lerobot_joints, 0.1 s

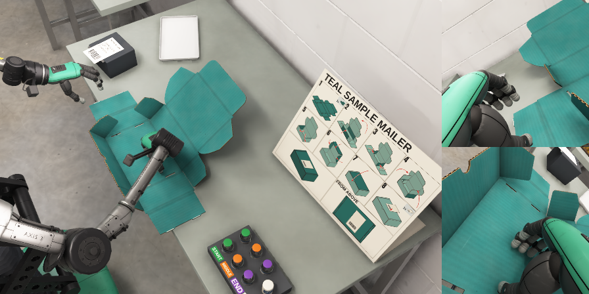R joints 41 25 -46 80 73 -72 -59, 480 -54 837, 2 0 -100, 2 100 0, 52, tips 15 13 124, 21 81 125, 5 81 125, -12 81 122, -27 83 109. L joints 5 81 -41 138 -13 -45 98, 404 213 925, 39 -18 -90, -92 -1 -39, 51, tips 15 -14 124, 21 -80 125, 4 -80 126, -13 -81 121, -28 -82 109. Torso joints 316. Base. Camera 244 -849 1947, 30 53 -79, 86 -51 -1
{"right_j1.pos": 41.0, "right_j2.pos": 25.4, "right_j3.pos": -45.8, "right_j4.pos": 79.7, "right_j5.pos": 73.4, "right_j6.pos": -71.7, "right_j7.pos": -59.2, "right_grip.pos": 55, "right_thumb_x.pos": 15.0, "right_thumb_y.pos": 13.2, "right_thumb_z.pos": 124.4, "right_index_x.pos": 21.1, "right_index_y.pos": 80.7, "right_index_z.pos": 125.2, "right_middle_x.pos": 4.7, "right_middle_y.pos": 80.6, "right_middle_z.pos": 125.1, "right_ring_x.pos": -12.1, "right_ring_y.pos": 81.2, "right_ring_z.pos": 121.8, "right_little_x.pos": -27.3, "right_little_y.pos": 82.5, "right_little_z.pos": 109.3, "left_j1.pos": 4.5, "left_j2.pos": 81.3, "left_j3.pos": -40.9, "left_j4.pos": 137.9, "left_j5.pos": -13.3, "left_j6.pos": -45.1, "left_j7.pos": 98.3, "left_grip.pos": 53, "left_thumb_x.pos": 14.7, "left_thumb_y.pos": -14.0, "left_thumb_z.pos": 124.2, "left_index_x.pos": 20.6, "left_index_y.pos": -80.2, "left_index_z.pos": 125.4, "left_middle_x.pos": 4.4, "left_middle_y.pos": -79.9, "left_middle_z.pos": 125.6, "left_ring_x.pos": -12.8, "left_ring_y.pos": -81.0, "left_ring_z.pos": 121.4, "left_little_x.pos": -27.5, "left_little_y.pos": -82.4, "left_little_z.pos": 109.1, "t1.pos": 316.4, "forward.pos": 0.0, "left.pos": 0.0, "turn_left.pos": 0.0}

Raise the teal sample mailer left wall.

{"right_j1.pos": 40.2, "right_j2.pos": 24.8, "right_j3.pos": -46.2, "right_j4.pos": 77.3, "right_j5.pos": 73.5, "right_j6.pos": -70.5, "right_j7.pos": -61.3, "right_grip.pos": 39, "right_thumb_x.pos": 15.0, "right_thumb_y.pos": 28.0, "right_thumb_z.pos": 123.3, "right_index_x.pos": 21.0, "right_index_y.pos": 76.6, "right_index_z.pos": 125.4, "right_middle_x.pos": 3.7, "right_middle_y.pos": 80.7, "right_middle_z.pos": 125.1, "right_ring_x.pos": -12.1, "right_ring_y.pos": 81.3, "right_ring_z.pos": 121.9, "right_little_x.pos": -27.3, "right_little_y.pos": 82.9, "right_little_z.pos": 109.3, "left_j1.pos": -0.1, "left_j2.pos": 79.3, "left_j3.pos": -41.4, "left_j4.pos": 137.2, "left_j5.pos": -22.7, "left_j6.pos": -52.6, "left_j7.pos": 107.8, "left_grip.pos": 53, "left_thumb_x.pos": 14.8, "left_thumb_y.pos": -13.7, "left_thumb_z.pos": 124.3, "left_index_x.pos": 20.6, "left_index_y.pos": -80.4, "left_index_z.pos": 125.4, "left_middle_x.pos": 4.4, "left_middle_y.pos": -79.9, "left_middle_z.pos": 125.6, "left_ring_x.pos": -12.8, "left_ring_y.pos": -81.2, "left_ring_z.pos": 121.4, "left_little_x.pos": -27.5, "left_little_y.pos": -82.6, "left_little_z.pos": 109.0, "t1.pos": 315.5, "forward.pos": -0.2, "left.pos": -0.1, "turn_left.pos": 0.0}
